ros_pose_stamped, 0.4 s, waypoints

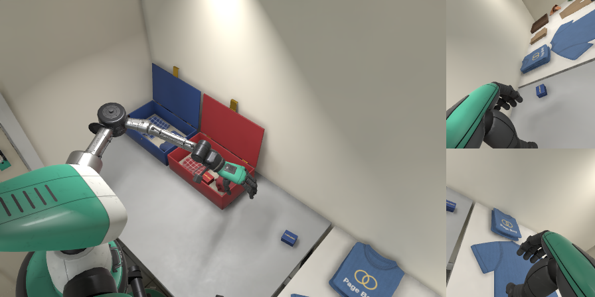R 476 -318 171, 33 0 -94, 94 0 33, 51, tips 15 14 125, 21 79 126, 4 79 125, -12 79 121, -28 81 110. L 576 129 174, 18 -16 -97, -71 66 -24, 73, tips 15 -2 124, 21 -91 125, 4 -91 126, -13 -92 122, -28 -93 108. Base. Camera 225 -534 1205, 27 63 -73, 91 -41 -1
right_pose: {position: {x: 0.4762, y: -0.3183, z: 0.1711}, orientation: {x: 0.698, y: 0.696, z: 0.121, w: 0.119}}
right_gripper: {position: 0.0507}
right_thumb: {thumb_x: 0.0154, thumb_y: 0.0137, thumb_z: 0.1245}
right_index: {index_x: 0.0212, index_y: 0.0793, index_z: 0.1259}
right_middle: {middle_x: 0.0037, middle_y: 0.0794, middle_z: 0.1251}
right_ring: {ring_x: -0.0122, ring_y: 0.0795, ring_z: 0.1214}
right_little: {little_x: -0.0276, little_y: 0.0814, little_z: 0.1095}
left_pose: {position: {x: 0.5764, y: 0.1287, z: 0.1741}, orientation: {x: -0.398, y: 0.909, z: -0.109, w: 0.054}}
left_gripper: {position: 0.0734}
left_thumb: {thumb_x: 0.0148, thumb_y: -0.0024, thumb_z: 0.1243}
left_index: {index_x: 0.0213, index_y: -0.0907, index_z: 0.1254}
left_middle: {middle_x: 0.0036, middle_y: -0.0907, middle_z: 0.1257}
left_ring: {ring_x: -0.0127, ring_y: -0.0916, ring_z: 0.1218}
left_little: {little_x: -0.0277, little_y: -0.0934, little_z: 0.1077}
base: {forward: 0.0000, left: 0.0000, turn_left: 0.000}

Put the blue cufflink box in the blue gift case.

right_pose: {position: {x: 0.4753, y: -0.3185, z: 0.1715}, orientation: {x: 0.698, y: 0.696, z: 0.119, w: 0.116}}
right_gripper: {position: 0.0506}
right_thumb: {thumb_x: 0.0155, thumb_y: 0.0138, thumb_z: 0.1238}
right_index: {index_x: 0.0212, index_y: 0.0791, index_z: 0.1258}
right_ring: {ring_x: -0.0122, ring_y: 0.0796, ring_z: 0.1214}
right_little: {little_x: -0.0276, little_y: 0.0816, little_z: 0.1095}
left_pose: {position: {x: 0.5757, y: 0.1278, z: 0.1756}, orientation: {x: -0.405, y: 0.906, z: -0.108, w: 0.053}}
left_gripper: {position: 0.0729}
left_thumb: {thumb_x: 0.0149, thumb_y: -0.0027, thumb_z: 0.1243}
left_index: {index_x: 0.0213, index_y: -0.0905, index_z: 0.1253}
left_middle: {middle_x: 0.0036, middle_y: -0.0909, middle_z: 0.1257}
left_ring: {ring_x: -0.0127, ring_y: -0.0923, ring_z: 0.1217}
left_little: {little_x: -0.0277, little_y: -0.0935, little_z: 0.1079}
base: {forward: -0.0023, left: -0.0285, turn_left: -0.172}
